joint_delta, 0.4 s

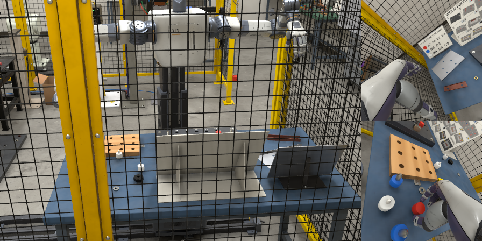R joints 61 96 -116 87 -12 34 63, 287 -552 32, 0 0 -100, 73 69 0, 21, tips 15 21 124, 15 72 125, 6 44 74, -10 41 66, -22 39 60. L joints -32 82 64 117 89 -85 14, 424 446 427, 0 0 -100, -99 13 0, 96, tips 15 12 123, 21 -106 124, 4 -106 125, -13 -107 122, -28 -104 102. Torso joints 804. Base. Camera 2035 -586 910, -87 26 -42, 29 96 0

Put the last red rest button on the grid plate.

R686516348499431509549501t500500500i500500500m500500500r500500500l500500500 L462502534500503506500500
